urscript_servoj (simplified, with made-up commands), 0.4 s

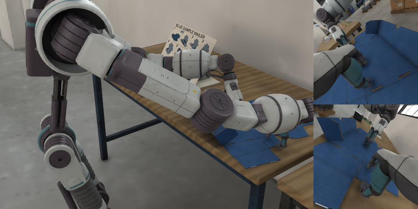R joints 66 24 -56 41 99 -75 -91, 796 -193 815, 0 8 -100, -3 100 8, 35, tips 23 20 139, 23 96 141, 8 54 93. L joints 51 20 -40 68 72 -76 -65, 726 58 823, 1 0 -100, -3 100 0, 60, tips 21 -18 153, 30 -98 155, 6 -98 154. Torso joints 557. Base. Camera -107 -1374 1741, 27 84 -47, 95 -31 -2
right: servoj([1.1481, 0.4204, -0.9836, 0.7179, 1.7312, -1.3067, -1.5893])
right: rq_move(181)
right: set_thumb([0.023, 0.020, 0.139])
right: set_index([0.023, 0.096, 0.141])
right: set_middle([0.008, 0.054, 0.093])
left: servoj([0.8949, 0.3420, -0.7029, 1.1906, 1.2540, -1.3328, -1.1427])
left: rq_move(126)
left: set_thumb([0.021, -0.018, 0.153])
left: set_index([0.030, -0.098, 0.155])
left: set_middle([0.006, -0.098, 0.154])
set_torso([0.557])
set_base([0.000, 0.000, 0.0000])

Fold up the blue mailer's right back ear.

right: servoj([1.1621, 0.3974, -1.0136, 0.6828, 1.7539, -1.2875, -1.6030])
right: rq_move(180)
right: set_index([0.023, 0.096, 0.140])
left: servoj([0.8917, 0.3352, -0.7058, 1.1652, 1.2497, -1.3176, -1.1679])
left: rq_move(118)
left: set_thumb([0.019, -0.017, 0.154])
left: set_index([0.030, -0.104, 0.155])
set_torso([0.555])
set_base([0.000, 0.000, -0.0002])
